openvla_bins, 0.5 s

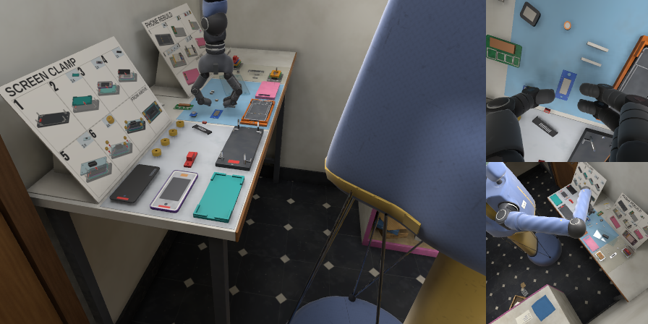R -87 -195 1115, -1 83 56, 100 -2 4, 38, tips 0 -31 159, 15 29 160, -15 29 160. Base. Camera 1366, 0 -83 -56

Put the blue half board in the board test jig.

125 127 127 127 172 158 64 128 128 128 128 128 128 128 128 128 128 128 128
